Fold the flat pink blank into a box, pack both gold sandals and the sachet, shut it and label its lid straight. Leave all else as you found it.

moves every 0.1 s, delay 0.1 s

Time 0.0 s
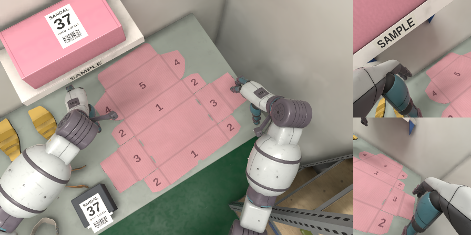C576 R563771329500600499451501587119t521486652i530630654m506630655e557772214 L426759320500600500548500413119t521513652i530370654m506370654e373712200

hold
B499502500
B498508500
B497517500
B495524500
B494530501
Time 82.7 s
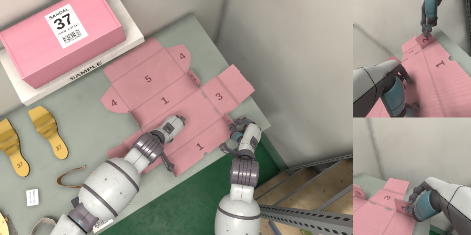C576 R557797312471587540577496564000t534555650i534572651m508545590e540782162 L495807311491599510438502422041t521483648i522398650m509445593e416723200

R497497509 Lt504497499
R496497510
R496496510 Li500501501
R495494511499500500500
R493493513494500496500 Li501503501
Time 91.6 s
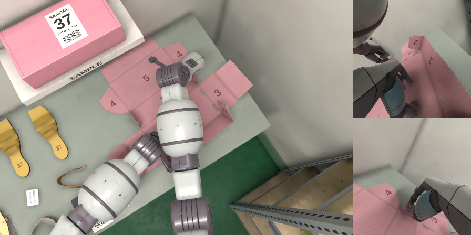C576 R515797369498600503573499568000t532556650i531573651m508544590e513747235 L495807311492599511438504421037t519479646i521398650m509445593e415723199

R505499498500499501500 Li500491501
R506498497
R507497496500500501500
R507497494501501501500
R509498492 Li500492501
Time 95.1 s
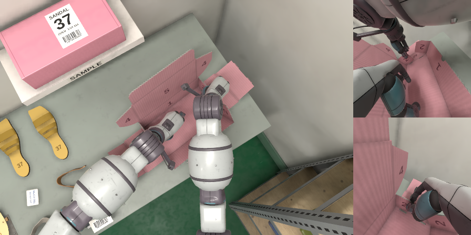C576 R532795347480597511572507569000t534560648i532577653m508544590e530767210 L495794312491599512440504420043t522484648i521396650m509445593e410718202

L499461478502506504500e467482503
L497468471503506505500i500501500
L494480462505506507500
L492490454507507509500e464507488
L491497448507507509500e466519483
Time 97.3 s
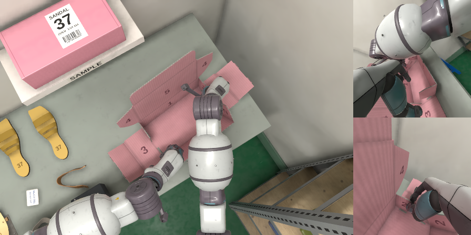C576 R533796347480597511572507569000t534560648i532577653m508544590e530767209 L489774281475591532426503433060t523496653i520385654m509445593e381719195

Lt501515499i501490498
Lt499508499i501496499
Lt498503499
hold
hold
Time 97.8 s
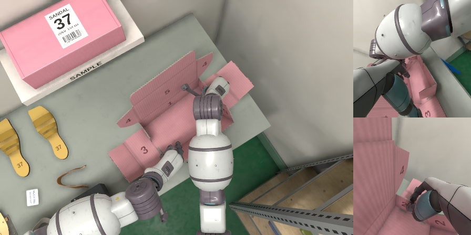C576 R533796347480597511572507569000t534560648i532577653m508544590e530767209 L489775281475591532426503433086t522514652i522370653m509445593e381719195

Lt510488502i508502501m499509498
Lt509479503i509510503
Lt506469503i507520505m499508498
L500502502t502470501i502520504
Lt501476499i500520502
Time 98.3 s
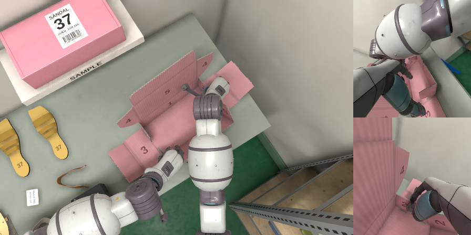C576 R533796347480597511572507569000t534560648i532577653m508544590e530767209 L489775281475591532426503433055t530493655i530381656m508454591e381719195

Li499517500
Li500513500
Li500510499
Li500507499
Li500505499
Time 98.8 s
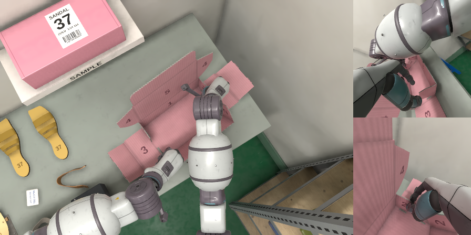C576 R533796347480597511572507569000t534560648i532577653m508544590e530767209 L489775281475591532426503433016t531469654i530409657m507455591e381719195

Li500505498
Li500504498
Li500503498
hold
L501501502
hold
L500500503
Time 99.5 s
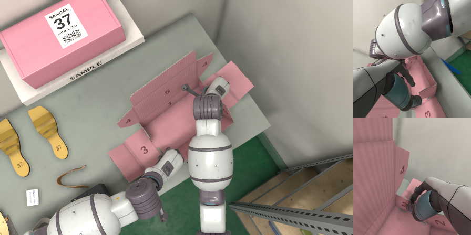C576 R533796347480597511572507569000t534560648i532577653m508544590e530767209 L489775281475591532426503433013t531469654i530416654m507455591e381719195

L500501502
hold
hold
L500517506504500504500e507513496
L500532510509501507500e514530489
L499538511510501508500e514534486
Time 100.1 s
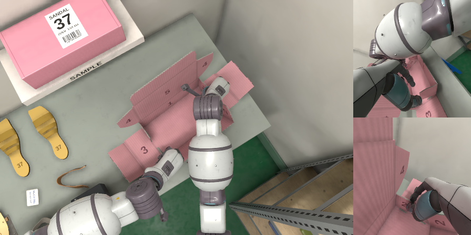C576 R533796347480597511572507569000t534560648i532577653m508544590e530767209 L489776282473590534426503433013t531469654i530416654m507456591e383720195

L496530511509500507500e512530486
L493526511508500506500e511528484
L493525510507500505500e508522487
L495517507e504511493
L499508503502500502500
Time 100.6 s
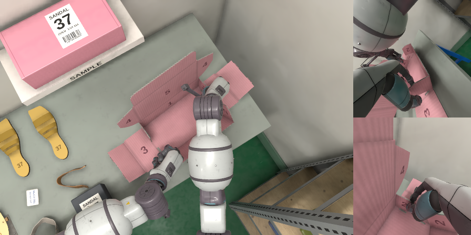C576 R533796347480597511572507569000t534560648i532577653m508544590e530767209 L486791288463580547425504433013t531469654i530416654m507456591e389735188

hold
hold
Lt500490500i500509500
Lt501476496i500519494
Lt501475495i500519494
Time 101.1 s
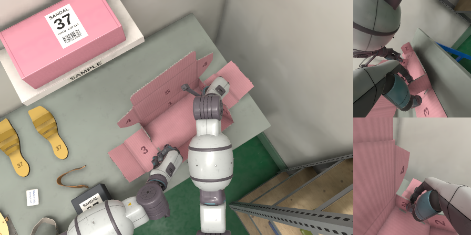C576 R533796347480597511572507569000t534560648i532577653m508544590e530767209 L486793288461579548425504434012t531469654i530416654m507456591e390736187

Lt501480495i499518492
Lt501483495i499517492
L500501502t502475490
Lt502471487i500517491
Lt502468483
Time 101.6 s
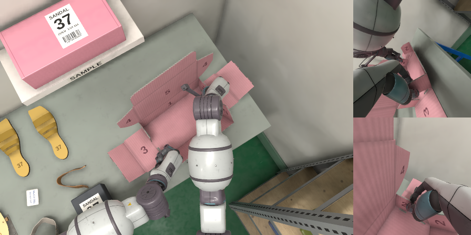C576 R533796347480597511573507569000t534560648i532577653m508544590e530767209 L486793288461579548425504434000t531450652i529432650m507456591e390736187

Lt504466480
Lt504466480
hold
hold
hold
L498501501498500498500
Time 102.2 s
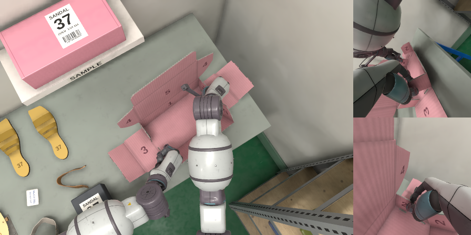C576 R533796347480597511573507568000t534560648i532577653m508544590e530767209 L486792288461579548425504434000t532445650i531428651m507456591e389736187

L496502501496500497500
L494504504493500495500
L493506508490500493500
L492507511488499490500
L492508512486499489500
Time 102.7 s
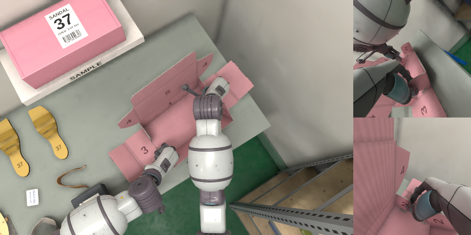C576 R533796347480597511573507569000t534560648i532577653m508544590e530767209 L484794289469586539425503434000t532445650i531428651m507456591e387734187

L492509512484500488500
L492510512484500488500
L492511511486500489500
L493511511488500491500
L494511510491500493500e504495505
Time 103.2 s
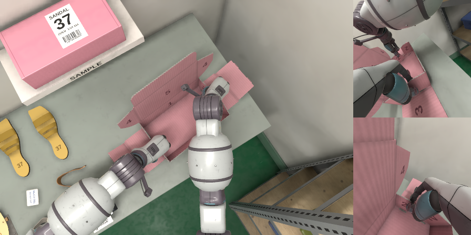C576 R533796347480597511573507568000t534560648i532577653m508544590e530767209 L480797294488598516426502433000t532444650i531428651m507456591e386731190

L495512509494500496500
L495513508496500498500
L495513507497500498500
L496511505t499493498m501500499
Lt498492498
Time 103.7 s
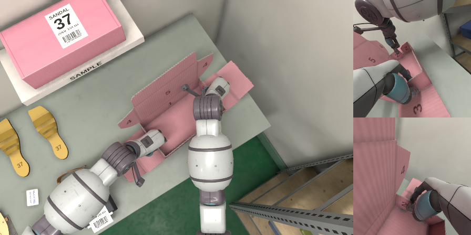C576 R533796346480597511573507568000t534560648i532577653m508544590e530767209 L478801296496600506426501433000t533445650i532428651m508456590e389729191

L498507503t498489498m501499501
Lt501484496m500499502
Lt502480493m499498504
Lt502474489m499498504
hold
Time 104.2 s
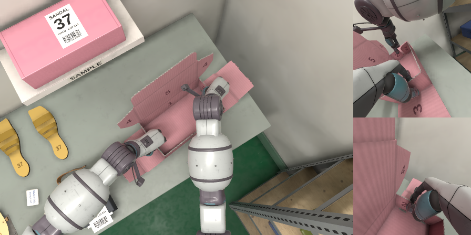C576 R533796346480597511572507569000t534560648i532577653m508544590e530767209 L478801297495600507426501433000t532448653i531431650m508455590e389730191

hold
R499513500502500504500 Lt507476489m500502500
R500514498506500507500 Lt509476489m500503499
R501516497507499508500 Lt510477489m500504499
R502517497507499508500 Lt511477489
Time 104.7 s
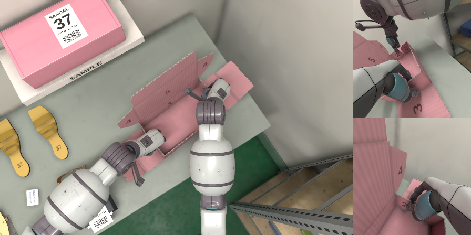C576 R533796346476596517572506569000t534560648i532577653m508544590e531769206 L478801297495600507426501433000t533447653i531430651m508456590e389729191

R501517499504500506500 Lt511477489m500499502
R499515500501500503500 Lt511477489m500497502
R499517499500500502500t497500501
R499519499499500502500t496502501m500501503 Lt507477489m500496502
Rt497505500m500501505 Lm500496503
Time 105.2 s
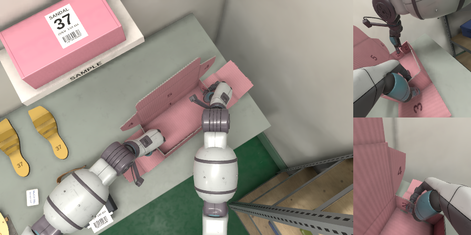C576 R533798346469592525571504570000t534559649i531576652m508544588e531772200 L477801297495600507426501433000t536447653i532430651m508456589e389729191

Rt500511498m500502508 Lm500497505
Rt502519494m500502510 Lm500498507
Rt502525490m499503512 Lm500500509
hold
hold
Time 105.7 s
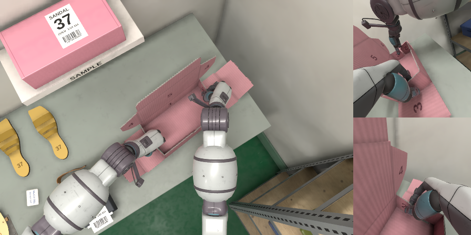C576 R533798346470592524571505570000t533552653i531569651m508544590e531771201 L477801297494600508426501433000t536447653i531430651m508455589e389730191

R501518499501500505500 Lt504482492i499515493m500500501
R501518498503500506500 Lt501494498i499505498m500499500
R501519498504501506500 Lt500501500i499500500
R501519498504501507500t505523490m501501499 Li500499500
Rt506522490 L501503502
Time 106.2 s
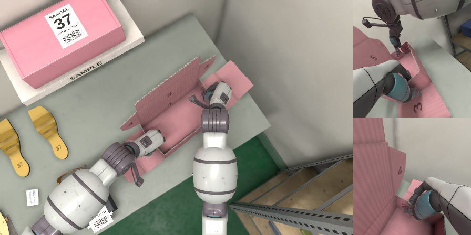C576 R533798346469591527571504570000t533552653i531569651m507544590e531772200 L477801297495600508426501433000t535449653i531429651m508455588e389730191

R501519498t508522490m501500498 Lt501500500i501499500
Rt508522490m501500501 L501500502t500503500i500496501m500499502
Rt508522490m500500505 L501499502t495511500i498488502m500498501
Rm499500509 L501493502t490518500i496481503m500497501
L502485501t490521500i494480502m500493503
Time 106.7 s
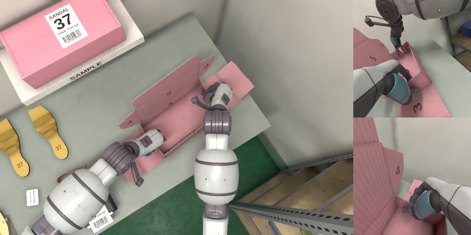C576 R533798346466590528571504570000t536552653i531568650m509544586e531773199 L478801297495600507426501433000t534453653i531423652m508454590e389730191

L503476501t492515500i495487501e491485506
L502472500i495494501m500495502e486474510
L498468497501499499500t497503500i496499500e478476506
L492468492503497496500i497501500e469489495
L480470482507495489500i498502500
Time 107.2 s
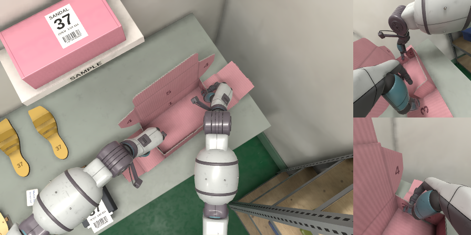C576 R533798346466590528571504570000t538552653i531568650m508543589e531773199 L477786295496599509427503432029t522474653i523403655m508446593e382721194

L470471475511493485500i499502500
L476482481508494489500i500503500
Li500503500
Li500503500
Li500503500
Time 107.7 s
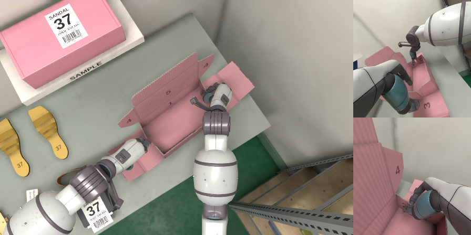C576 R532798346467590528571504570000t539552653i531567650m508543591e531773199 L468775287510597521435523428028t522474653i522406655m508446593e362727180

Li500503500
hold
hold
L501503502
hold
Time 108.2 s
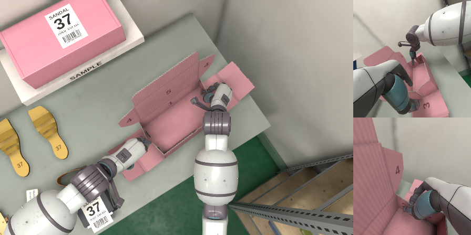C576 R533798346466590528571504570000t539552653i531567649m508543590e531773198 L469776287510597521434522428026t522474653i522409655m508446593e362727181

hold
hold
L476505498503502496500
L452508493505504492500
L438512489506504490500e448497460
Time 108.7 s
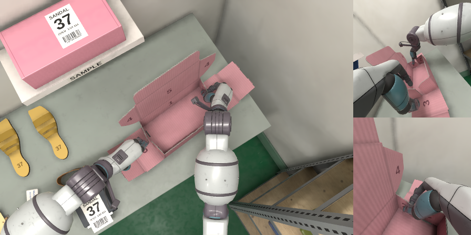C576 R533798346466590529571504570000t539552653i531567649m508543590e531773198 L463776286513596523434526430026t522474653i522409655m508446593e360727178

L443513489506504490500
L455521489507503490500
L469529489507503490500
L482534492505502492500
L492532499504500494500
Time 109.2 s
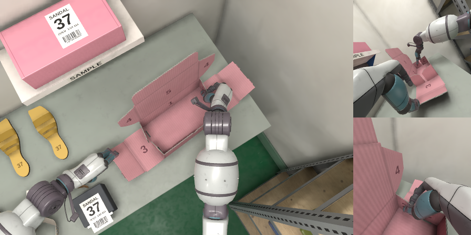C576 R533798346466590529571504570000t539552653i531567649m508543590e531773198 L440786279531589534436546439026t522474653i522410655m508446593e339727160

L506529506502500496500
L515525511e521521504
L519521515
L518520515
L513516509
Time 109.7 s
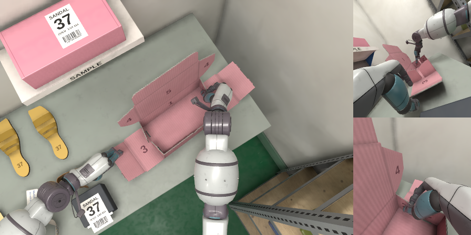C576 R533798346466590529571504570000t539552653i531567649m508543590e531773198 L443797283536586537438551440026t522474653i522410655m508446593e346736158

L505507505
L501503503
hold
hold
hold
hold
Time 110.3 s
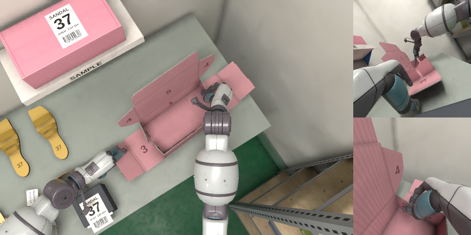C576 R533798346466590529571504570000t539552653i531567649m508543590e531773198 L446800285535586537438551440026t522474653i522410655m508446593e350739160

L502501502
hold
hold
hold
L502501503t499498500i500503500
L503499504499500501500t500496500i501505500
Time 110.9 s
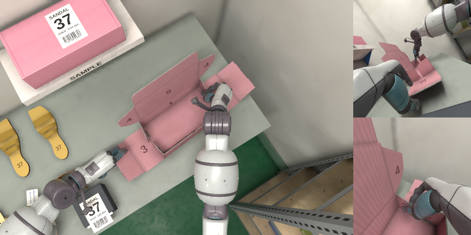C576 R533798346466590529571504570000t539552653i531567649m508543590e531773198 L446800285535586537438551440026t522474653i522410655m508446593e350738160

L503498504t500495500i501505500
L503497505499500502500t500495500i501505500
L503499503t500496500i500505500
L503497504499500501500t500496500i500505500
L502499504498500501500t500496500i500505500
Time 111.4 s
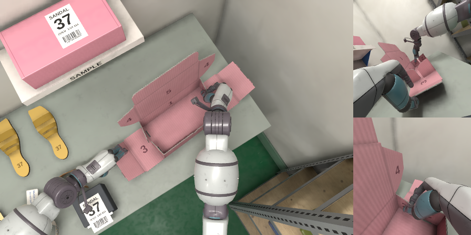C576 R533798346466590529571504570000t539552653i531567649m508543590e531773198 L447798286534587536437549440017t522469653i523416655m508446593e349734164

L503498505t500495500i501505500e498488509
L504497505499500502500t499500500i501505500e498487510
L504496505i500505500e499489509
L505497504498500501500t500502500i500505500
L504497505498500501500i500505500
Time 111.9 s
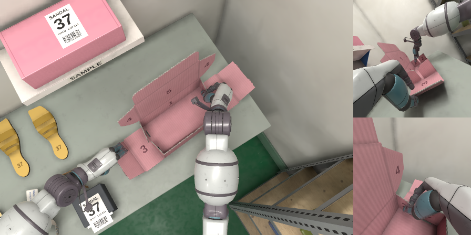C576 R533798346466590529571504570000t539552653i531567649m508543590e531773198 L448796287532588534436547439011t521467654i524424655m508446593e348729168

L505497505499500502500i501505500
L505496505499500502500i501505500
L507494506498500503500i501505500
L509491507496500505500t500497499i500504500
L513486510493499508500t501488498i501508497m500500499
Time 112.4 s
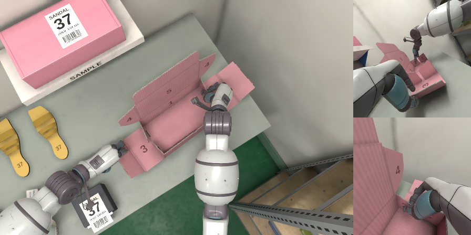C576 R533798346466590528571504570000t539552653i531567649m508543590e531773198 L450793288529590532435543438009t521468654i525432655m508446593e349726171

L516481513491498512500t502475493i503519491m500500496
L520478517490498514500t504465487i506528484
L523478519489498514500t504468487i505526485m500500496e528467539
L525480520489499514500t504469487i506527485m500500496
L526481520491499513500m500500496
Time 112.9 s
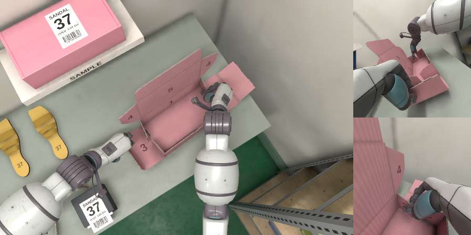C576 R533798346466590528571504570000t540552653i531567649m508543591e531773199 L457784294510598518430520431000t521457651i526441652m508446589e358716184

L528485521492499511500i506528484m500500496
L529489522493499509500m500500496
L530492522494500508500
L530495522495500507500m501500496
L531498523495500507500
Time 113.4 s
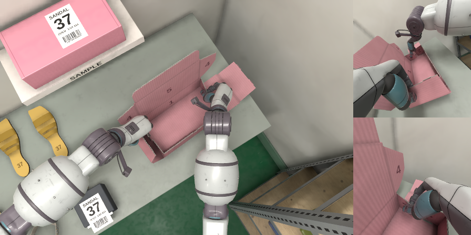C576 R533798346466590529571504571000t541552653i531566649m508544593e531773198 L470776303492600504430497428000t521456651i526440653m508446582e380704201

L529501522496499506500e552488516
L519502514m500499499
L508503506
hold
L501503502
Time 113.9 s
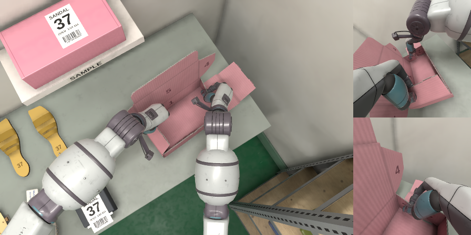C576 R533798346466590529571504571000t541552653i531566649m508544593e531773198 L480775311484599498432487428000t520456651i526440653m509445579e399699208

hold
Lt505475491i506526485
L499503500t502488496i502512494
L495502497500501499500t500500499i500499500
L492501495501501498500t500501500
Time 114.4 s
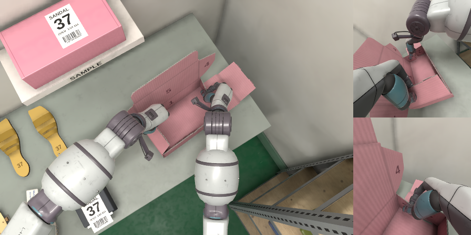C576 R533798346466590529571504571000t541552653i531566649m508544593e531773198 L479774310484599498432488428000t520457651i526440653m509445579e399699207

L492501495
L492501495501500498500t501500500i500500499
L491502495501500498500t501501500i500499500
L489503494501500498500t501505500i499492500m500501502
L488504493501500498500t501511501i497483501m500501507
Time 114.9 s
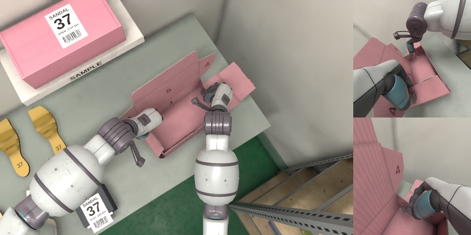C576 R533798346466590529571504571000t541552653i531566649m508544593e531773198 L475774307487599501431492428000t520459651i526437653m509445579e389701205

L487504492501500497500t501515502i497481502m500500507
L487504491501501497500t501515502i497483502m500500504e476502491
L487500492501501498500t501511501i498486501m499500503
L489494493501500498500t500509500i498488500m499500503
L490486492502500497500t500509500i499488500
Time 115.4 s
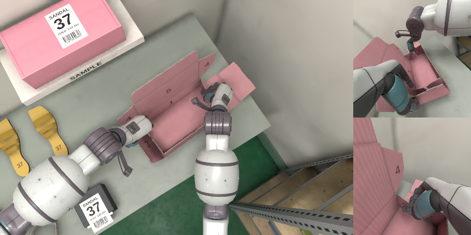C576 R533798346466590529571504571000t541552653i531566649m508544593e531773198 L468775302491599504430496429026t521476653i523415655m509445586e377702200

L489479491502500496500t500508500i500491500m500500503
L486481484504501495500t500505500m500500503
L481490474508502493500t500501500m500500504
L476501464511502491500t500499500e444519458
L472510457512503489500t500498500
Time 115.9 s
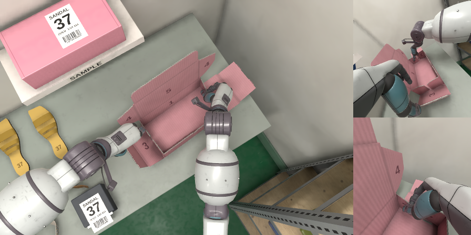C576 R533798346466590529570504571000t541552653i531566649m508544593e531773198 L461765293499599513429509430044t521487653i522400655m508445591e360702191

L473517460511503489500t500497500
L475524467509503490500
L480528478506502491500
L484533487505502493500
L493535496504501495500
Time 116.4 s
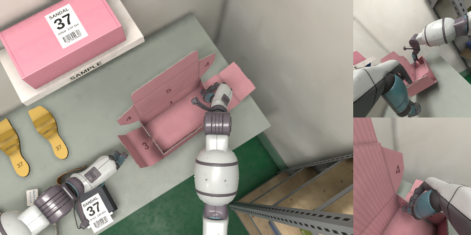C576 R533798346466590529571504571000t541552653i531566649m508544593e531773198 L448773275517593531430534437041t521485653i522400655m508445593e338718165

L501534503502501496500
L512527509501501497500
L519517515
L523507517
L523497518499499501500
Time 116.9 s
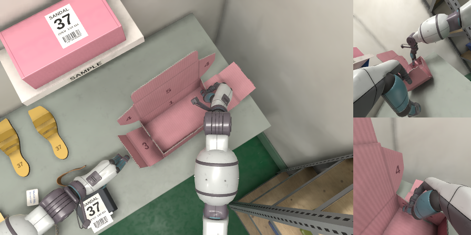C576 R533798346466590529571504571000t541552653i531566649m508544593e531773198 L449786275524590535432542440041t521484653i522400655m508445593e341725163

L522491517498499502500
L521489516498499503500e517495519
L521489517499499503500e517493520
L522490517498500503500e518495519
L522493516498500502500i499499500e520497519
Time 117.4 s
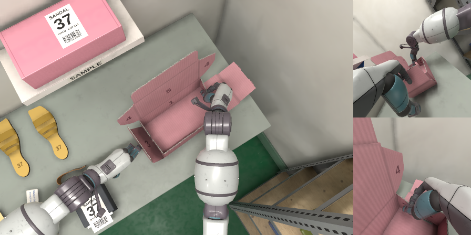C576 R533798346466590529571504571000t541552653i531566649m508544593e531773198 L460781284521592534431538438041t521484653i522400655m508445593e350724173

L522494517498499502500e520497518
L523497518499499502500
L524501518499500502500
L523505518
L522508517i500499499
